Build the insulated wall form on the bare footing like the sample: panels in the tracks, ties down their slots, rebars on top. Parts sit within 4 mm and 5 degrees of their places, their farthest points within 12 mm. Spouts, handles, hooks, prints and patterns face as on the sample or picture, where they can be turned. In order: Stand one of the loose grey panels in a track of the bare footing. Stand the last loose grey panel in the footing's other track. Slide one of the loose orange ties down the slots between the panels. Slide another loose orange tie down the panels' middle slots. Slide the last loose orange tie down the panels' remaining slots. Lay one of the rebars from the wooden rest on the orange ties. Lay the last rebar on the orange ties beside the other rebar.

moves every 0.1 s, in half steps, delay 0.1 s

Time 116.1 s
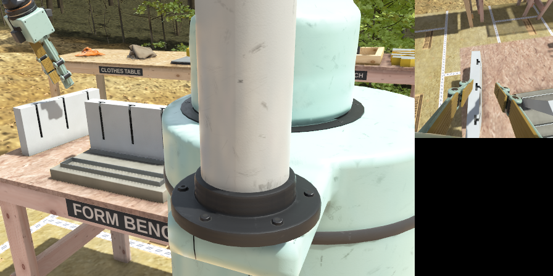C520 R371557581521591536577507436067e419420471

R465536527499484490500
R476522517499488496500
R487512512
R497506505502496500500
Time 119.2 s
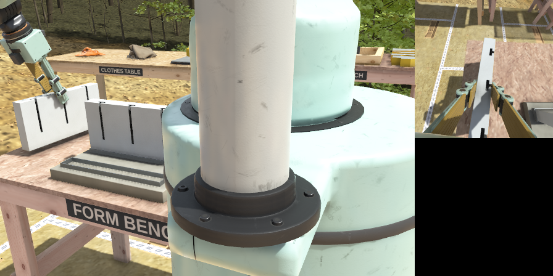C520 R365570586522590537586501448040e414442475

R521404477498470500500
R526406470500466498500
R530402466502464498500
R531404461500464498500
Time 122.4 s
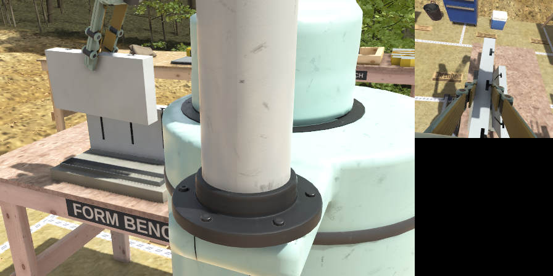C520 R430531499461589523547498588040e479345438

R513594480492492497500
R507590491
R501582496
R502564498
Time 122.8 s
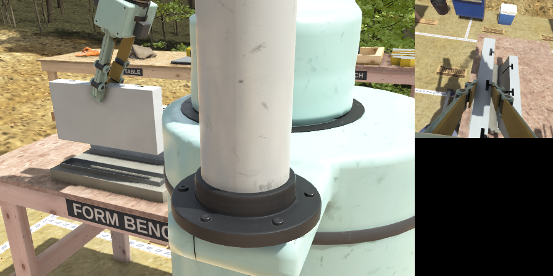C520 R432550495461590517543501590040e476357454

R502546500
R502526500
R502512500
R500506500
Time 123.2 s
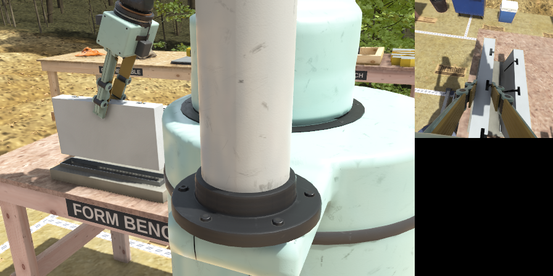C520 R433559495461591517543501590040e472366462

R500506500
R500506500
R500504498
hold
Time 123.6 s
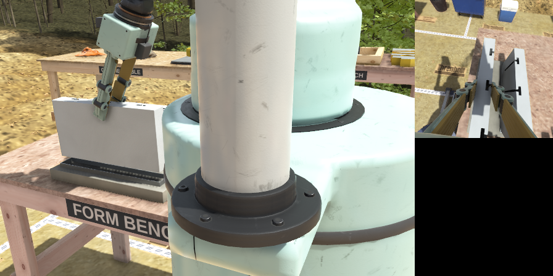C520 R432560495462591517543501590040e472367463

R500500500
hold
hold
R500506500
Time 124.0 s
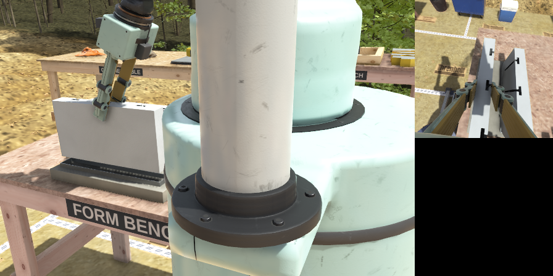C520 R432560495462591517543501590040e472367463

R500512500500500502500
R498520500
R500520500500500502500
R500520500
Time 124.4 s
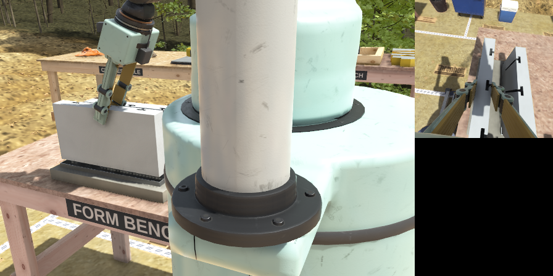C520 R432563495461590517543501590040e471369465

R500520500
R500520500
R500518500
R500516500
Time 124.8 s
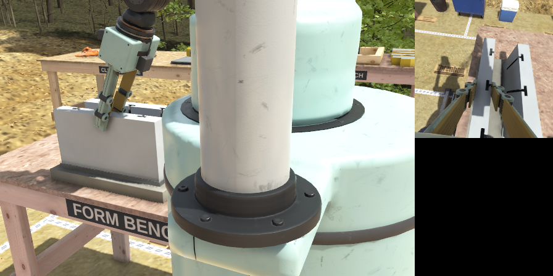C520 R432568495461590517543501590040e470373469

R500514500
R500510500
R500508500
hold
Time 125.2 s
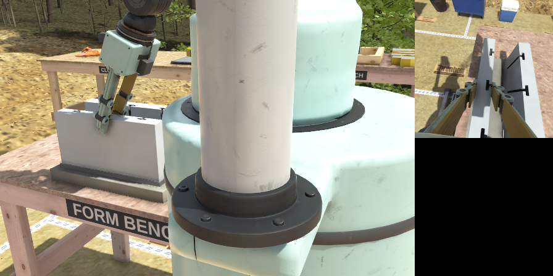C520 R432569495460590517543502590040e470375470

hold
R500504500
R500502500500500500519
hold
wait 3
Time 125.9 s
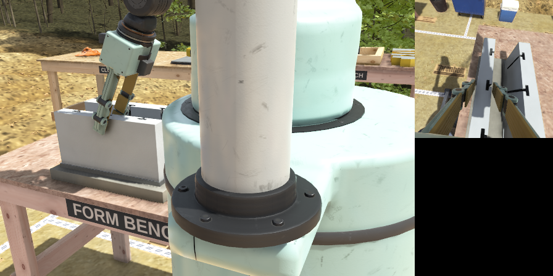C520 R432569495460590517543502590060e470376470

hold
R500498500
R500490500
R500478500500500500539
R500450498
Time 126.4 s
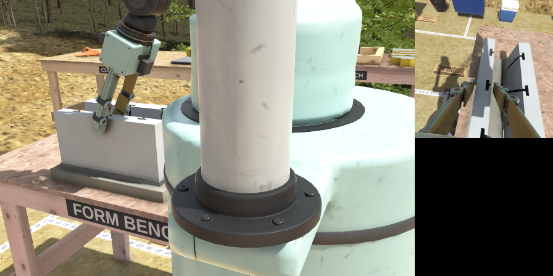C520 R432569495460590517543502590059e470375470

R500428498
R500418500
R500430502
R500456502
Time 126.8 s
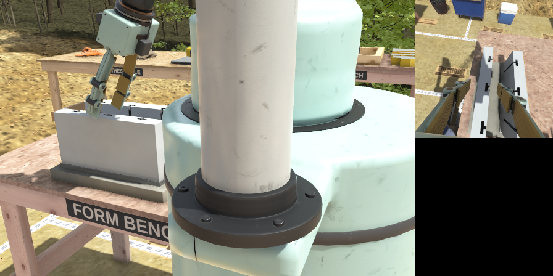C520 R432558495460590518543501590084e474363460

R500478500
R498494500
hold
R500500500
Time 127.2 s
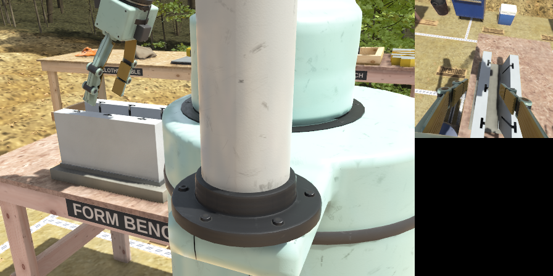C520 R432549495460590518543501590098e476358455

hold
hold
hold
B498500500
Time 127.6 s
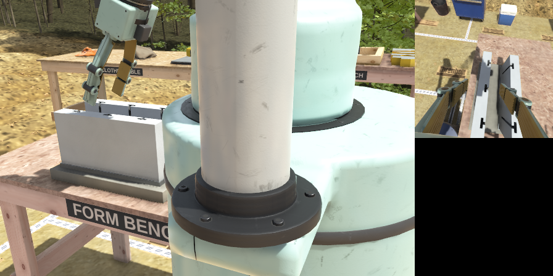C520 R432549495460590517543502590098e476358455

B492500500
B484500500
R502498500500500500500 B474500500
B465500500
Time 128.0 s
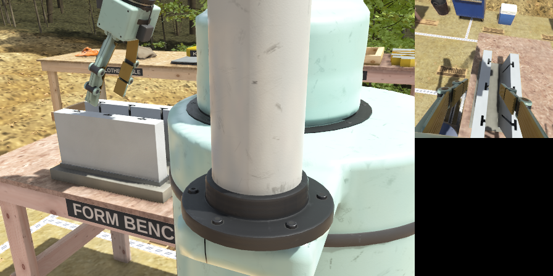C520 R435549494460590517543502590098e478358454

B457499500
B450499500
B445500500
B439500500
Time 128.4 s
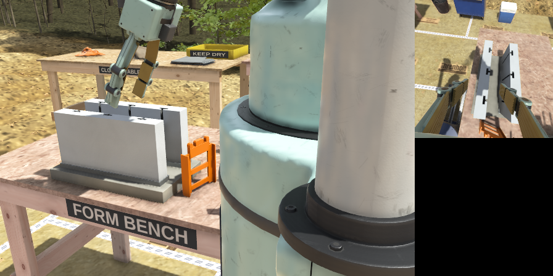C520 R450549487461590517543502590098e493358447

B435500500
B432500500
B431499500
B431499500
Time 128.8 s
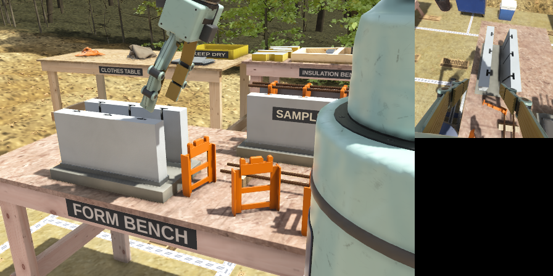C520 R474549475460590517543502590098e517358435

B431500499
B433500499
B436499500
B440499500
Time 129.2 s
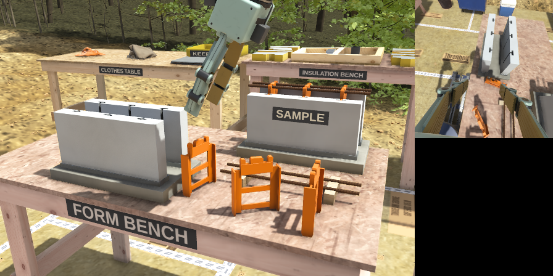C520 R499549463460590517543502590098e543358423

B446500500
B452500500
B459499500
B467500500
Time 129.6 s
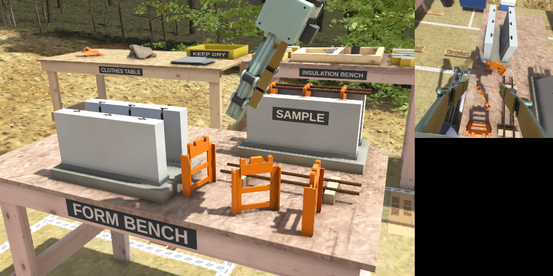C520 R520549453460590518543502590098e564358414

B476500500
B485500500
hold
hold
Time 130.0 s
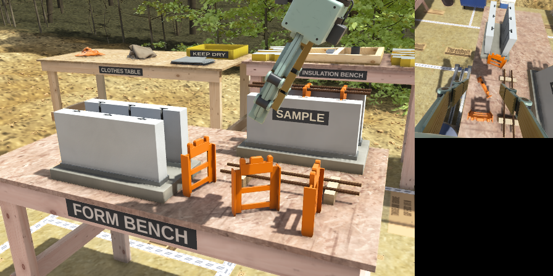C520 R530549449460590518543502590098e573358409

hold
hold
hold
hold
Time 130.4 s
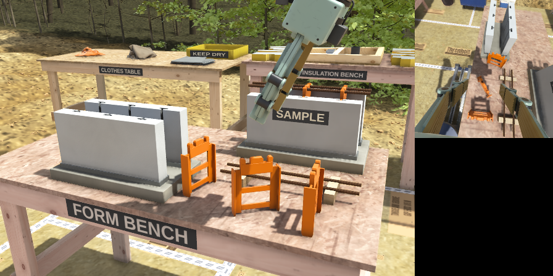C520 R530549449460590517543502590098e573358409

R500500500500502500500
R498500500500508500500
R494500503500518500500
R492500503500528500500
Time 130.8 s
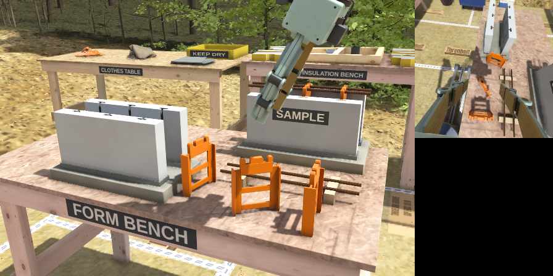C520 R530549449461590518544502590098e573358408

R493500505500536500500
R493500505502540500500
R493500505502540498500
R492500503502540498500
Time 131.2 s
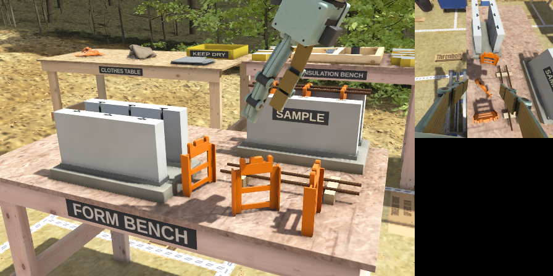C520 R528549450466590527565502576098e568358406

R493504505502540498500
R493512505504540497500
R491532505504540497500
R490552503502540498500
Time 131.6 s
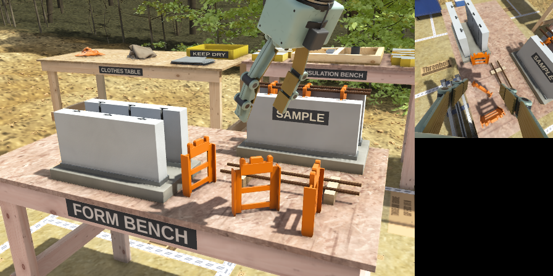C520 R527550451475590536584501555098e559358402

R493564505502540498500
R493564505502536498500
R494554503502530498500
R496542503502522500500
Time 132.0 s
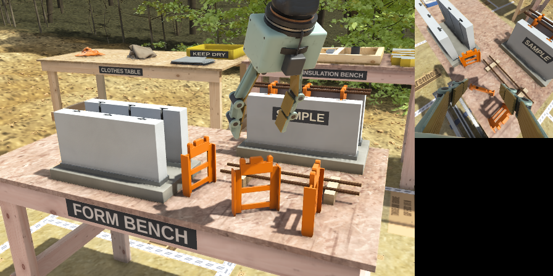C520 R525562452487590541596501530098e545369405

R498524500502512500500
R498512500500506500500
hold
hold
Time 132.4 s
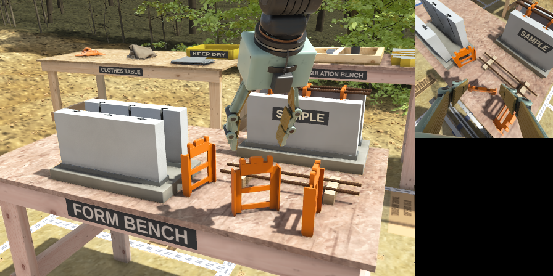C520 R525568452492590543598500519098e538374407

hold
R500514500
R500530500
R500542500
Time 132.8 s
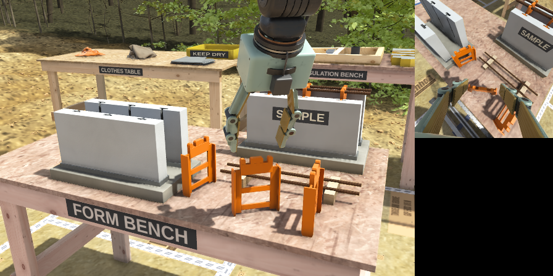C520 R525570452492590543598500519098e538375407

R500542500502500500500
R500532498
R500522500
hold
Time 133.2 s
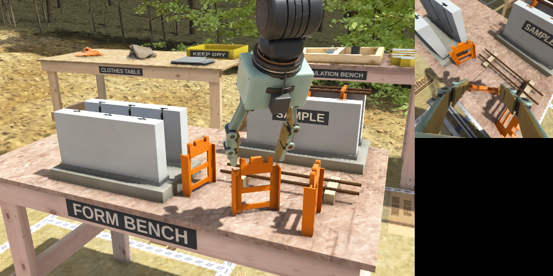C520 R524577452492590543598500519098e534383412

hold
hold
R500500500500500500464
hold
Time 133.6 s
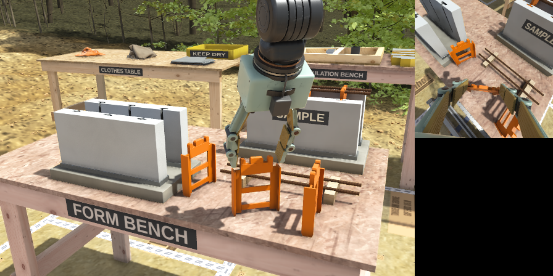C520 R525578452492590544598500519098e533384413

hold
hold
hold
hold
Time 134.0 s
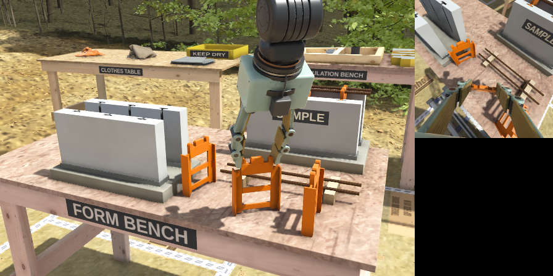C520 R525578452492590544598500519075e533384413

hold
hold
hold
hold
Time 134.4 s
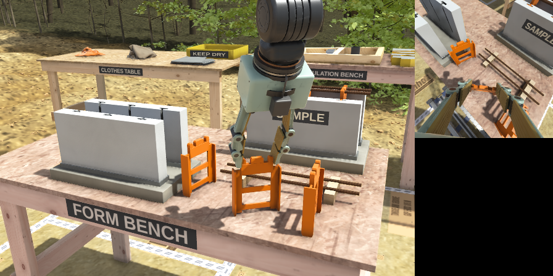C520 R525578452492590544598500519074e533384413

R500488500
R500474500
R496444501
R491422505498498500500
R472408516498492500500
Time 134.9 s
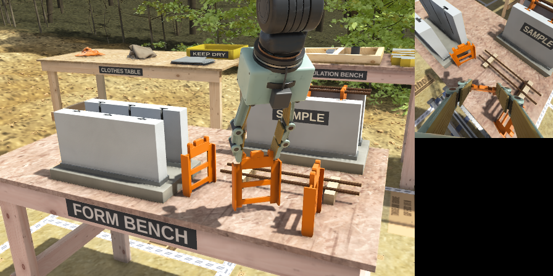C520 R524573452492590544598500519074e536379410

R454408531498486502500
R435416541501482504500
R426418547501482506500
R422422549503480506500
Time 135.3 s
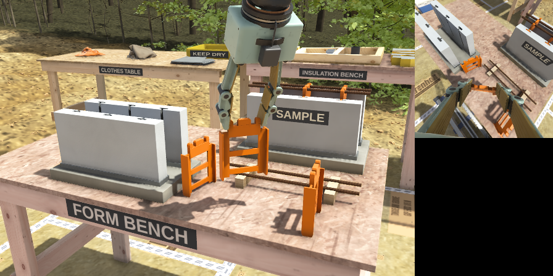C520 R516555457488590541596501527074e544364399

R422424549501478506500
R424424549501478508500
R426426549501480508500
R441438538501484506500
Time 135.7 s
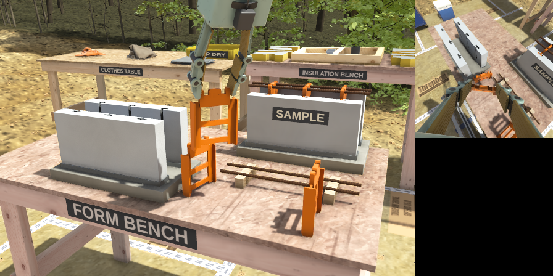C520 R500539467479590539591504540074e548357393

R455454528501490504500
R463464523503492504500
R466466519502492502500
R468470518500494500500
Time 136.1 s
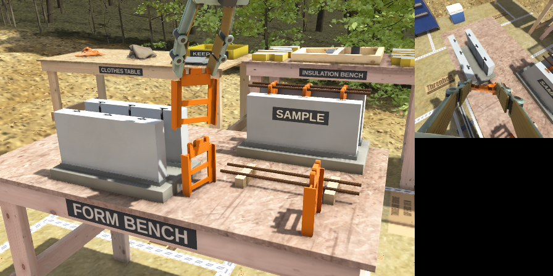C520 R491530473473589536587506549074e551355392

R451456529500490498500
R433442540501486496500
R418442552504482497500
R407456557504480499500
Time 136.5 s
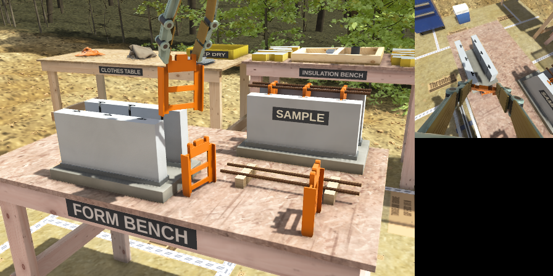C520 R482521479472590534583505555074e550354390

R401480560504478501500
R397492561504478501500
R397500561506478503500
R397502561506476503500
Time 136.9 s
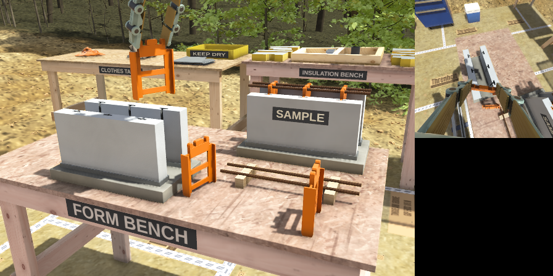C520 R463515491471591530575502567074e543362395

R397502561506476503500
R397502561505476503500
R397504561505478503500
R398506563505476505500
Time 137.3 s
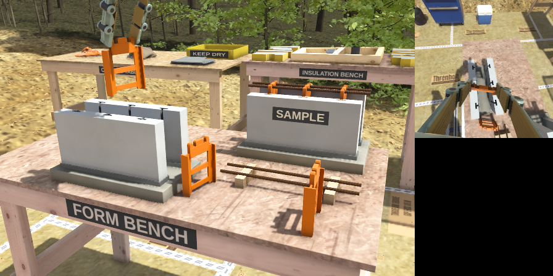C520 R442515504468591526563500578074e533376404

R401514560505476505500
R409524557503478508500
R424534547503482508500
R440536536503486508500
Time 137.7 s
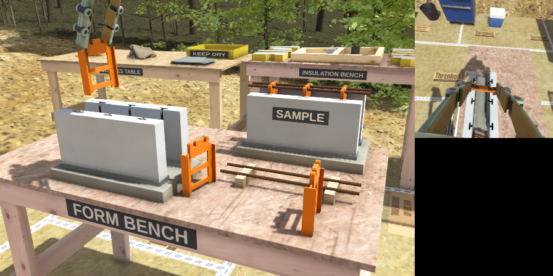C520 R423517516465591520549500587074e523396414

R461528522505492507500
R479518511503496506500
R492510503503498504500
R498510502
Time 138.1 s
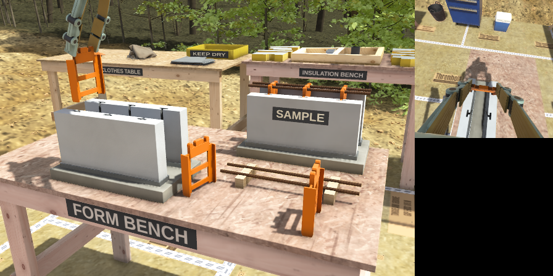C520 R414522521461590519543500590074e519409419

R500510500
R502506500
hold
hold
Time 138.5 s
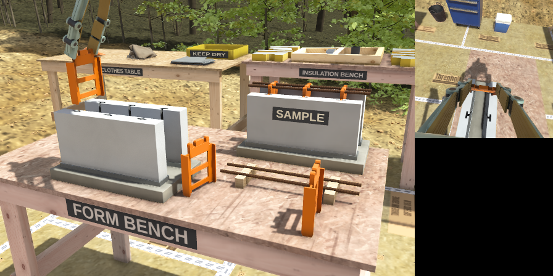C520 R414524521460590519543500590074e519409420

R500508500
R500514498
R498520498
R500518498
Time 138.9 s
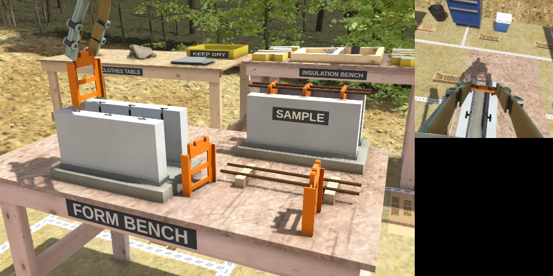C520 R414526521460590519543500590074e518410420

R500514500
R500512500
R500506500
R500504500
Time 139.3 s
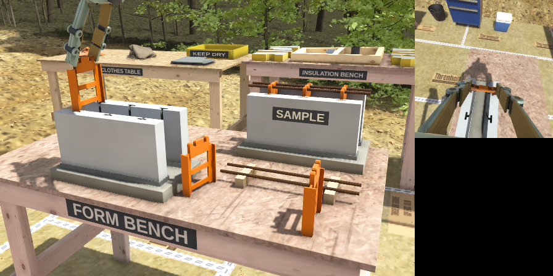C520 R413529521460590519543500590074e518411420

hold
R500502500
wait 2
R500510500
R500522500
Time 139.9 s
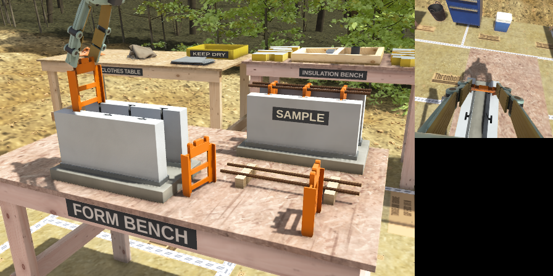C520 R413529521460590519543500590074e518411420

R500536500
R500546500
R500556500
R500562498
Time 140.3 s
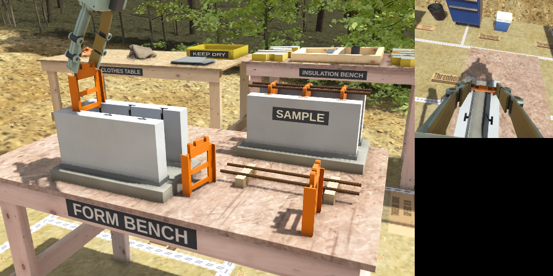C520 R414534521460590519543500590074e517414421

R500562498
R500560500
R500562498
R500560498
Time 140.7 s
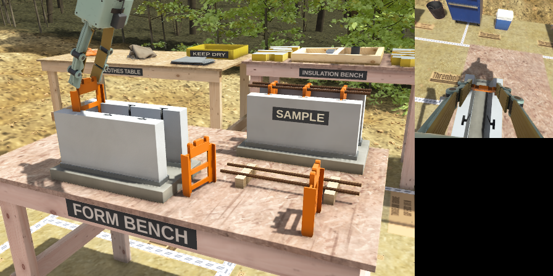C520 R414545521460590519543500590074e516419423

R500554500
R500548500
R500538500
R500528500
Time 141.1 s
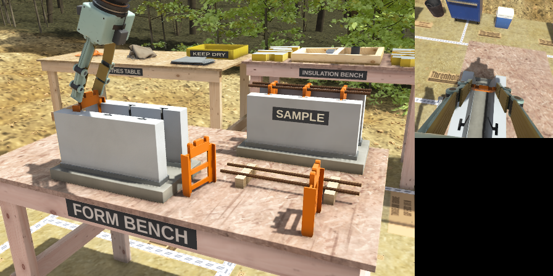C520 R413554521460590519543500590074e515424425

R500518498
hold
R500510498
hold
